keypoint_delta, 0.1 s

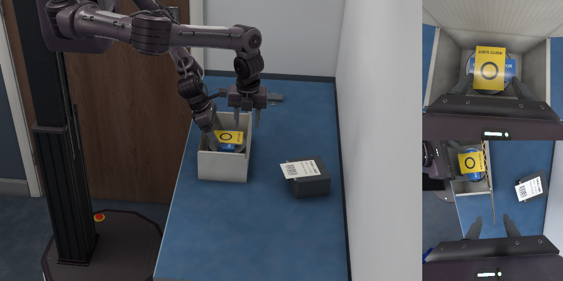R 103 1071 1530, 1 100 8, 99 0 -12, 48. L 23 1250 1708, 45 89 -5, -12 0 -99, 88. Base. Camera 1351, 0 60 80, 100 0 0

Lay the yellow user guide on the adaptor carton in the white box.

R501500499500500501500501501 L501508504498501495498502504 B500500500
